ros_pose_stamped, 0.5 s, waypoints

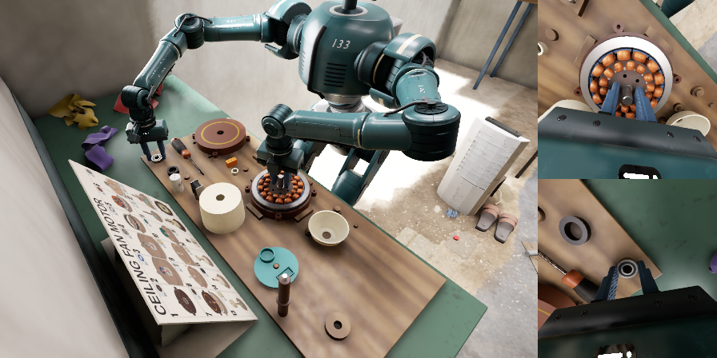R 581 -262 853, 1 1 -100, 86 -51 1, 35. L 381 123 895, -8 -3 -100, -41 91 1, 27. Base. Camera 775 545 1485, -45 -54 -71, -76 65 -1
right_pose: {position: {x: 0.5805, y: -0.2621, z: 0.8527}, orientation: {x: 0.868, y: 0.496, z: 0.007, w: 0.001}}
right_gripper: {position: 0.0345}
left_pose: {position: {x: 0.3806, y: 0.1230, z: 0.8953}, orientation: {x: 0.210, y: -0.977, z: 0.005, w: 0.042}}
left_gripper: {position: 0.0268}
base: {forward: 0.0000, left: 0.0000, turn_left: 0.000}

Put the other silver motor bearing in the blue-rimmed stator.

right_pose: {position: {x: 0.5698, y: -0.2420, z: 0.8901}, orientation: {x: 0.870, y: 0.493, z: 0.005, w: 0.000}}
right_gripper: {position: 0.0302}
left_pose: {position: {x: 0.3746, y: 0.1310, z: 0.9411}, orientation: {x: 0.155, y: -0.987, z: 0.003, w: 0.036}}
base: {forward: 0.0000, left: 0.0002, turn_left: 0.000}
